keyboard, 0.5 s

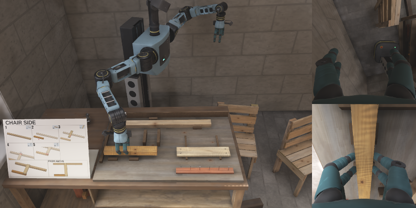R -224 1012 938, 1 100 0, 4 0 100, 33, tips 19 -24 130, 19 26 131, -19 25 131, -19 -24 130. L 425 868 1903, 0 100 0, -37 0 -93, 112, tips 19 66 131, 19 -66 131, -19 -66 131, -19 66 131. Base. Camera 1083, -4 61 79, 100 6 0

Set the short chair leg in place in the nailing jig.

R> f3 l1 x15 index 0 -1 -1 middle 0 0 -1
